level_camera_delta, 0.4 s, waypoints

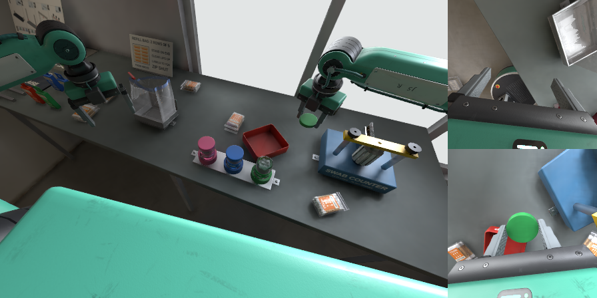R 282 412 417, 8 99 8, 70 0 -72, 55. L -347 381 401, 0 100 0, 87 0 50, 110. Base. Camera 539, 0 81 58, 100 0 0

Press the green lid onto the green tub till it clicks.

R385493406507500494494 L500500500 B500500500
